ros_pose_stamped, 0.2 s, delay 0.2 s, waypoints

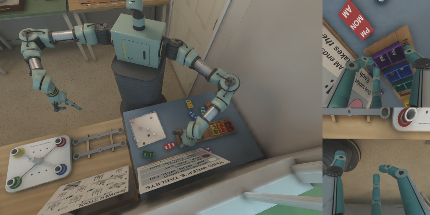R 443 -366 99, 0 0 -100, 1 -100 0, 62, tips 0 -85 146, 13 8 147, -14 8 147. L 476 415 39, 2 1 -100, -89 -46 -2, 54, tips 0 76 147, 13 -7 147, -13 -7 147. Base. Camera 759 251 959, -47 -4 -88, -22 97 7
right_pose: {position: {x: 0.4431, y: -0.3657, z: 0.0993}, orientation: {x: -1.000, y: -0.005, z: 0.002, w: 0.001}}
right_gripper: {position: 0.0619}
right_thumb: {thumb_x: 0.0000, thumb_y: -0.0853, thumb_z: 0.1464}
right_index: {index_x: 0.0135, index_y: 0.0079, index_z: 0.1468}
right_middle: {middle_x: -0.0137, middle_y: 0.0081, middle_z: 0.1466}
left_pose: {position: {x: 0.4760, y: 0.4154, z: 0.0393}, orientation: {x: -0.854, y: 0.520, z: -0.005, w: 0.007}}
left_gripper: {position: 0.0543}
left_thumb: {thumb_x: 0.0000, thumb_y: 0.0756, thumb_z: 0.1470}
left_index: {index_x: 0.0133, index_y: -0.0067, index_z: 0.1469}
left_middle: {middle_x: -0.0134, middle_y: -0.0065, middle_z: 0.1470}
base: {forward: 0.0000, left: 0.0000, turn_left: 0.000}

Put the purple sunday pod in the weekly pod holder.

right_pose: {position: {x: 0.4430, y: -0.3656, z: 0.0993}, orientation: {x: -1.000, y: -0.006, z: 0.003, w: -0.002}}
right_gripper: {position: 0.0607}
right_thumb: {thumb_x: 0.0000, thumb_y: -0.0846, thumb_z: 0.1464}
right_index: {index_x: 0.0133, index_y: 0.0077, index_z: 0.1467}
right_middle: {middle_x: -0.0137, middle_y: 0.0080, middle_z: 0.1466}
left_pose: {position: {x: 0.4757, y: 0.4159, z: 0.0400}, orientation: {x: -0.854, y: 0.520, z: -0.010, w: 0.006}}
left_gripper: {position: 0.0398}
left_thumb: {thumb_x: 0.0000, thumb_y: 0.0609, thumb_z: 0.1535}
left_index: {index_x: 0.0142, index_y: -0.0089, index_z: 0.1454}
left_middle: {middle_x: -0.0133, middle_y: -0.0100, middle_z: 0.1454}
base: {forward: 0.0002, left: 0.0003, turn_left: -0.001}
